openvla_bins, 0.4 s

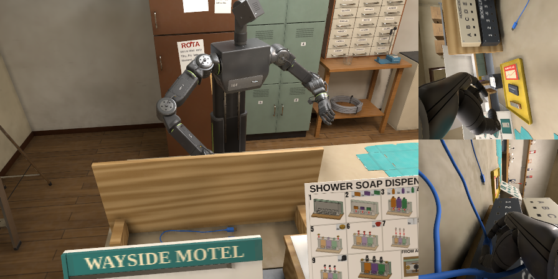R 105 244 1363, 14 97 -19, 99 -14 -2, 5, tips 14 26 91, 15 49 93, 6 38 53, -8 36 47, -18 35 42. L 590 -79 1504, 65 76 4, 52 -48 71, 16, tips 14 -20 90, 14 -60 92, 6 -37 62, -8 -34 55, -18 -33 50. Base. Camera 1019, -4 -84 -54

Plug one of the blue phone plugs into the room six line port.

128 128 128 128 128 128 27 126 110 137 124 146 138 128 127 134 128 127 133 129 126 133 128 128 128 128 128 128 49 128 128 128 128 128 128 128 128 128 128 128 128 128 128 128 128 128 128
